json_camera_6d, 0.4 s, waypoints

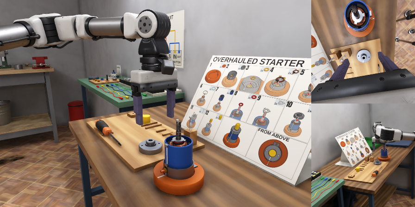R 0 33 561, 2 97 25, -84 16 -53, 86. Camera 298, -2 -97 -25
{"arm": {"position": [0.000, 0.033, 0.561], "rotation": [0.550, 0.195, -0.812, -0.835, 0.155, -0.528], "gripper": 0.086}}

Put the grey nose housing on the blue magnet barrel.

{"arm": {"position": [-0.017, 0.077, 0.608], "rotation": [0.562, 0.192, -0.805, -0.827, 0.158, -0.540], "gripper": 0.086}}
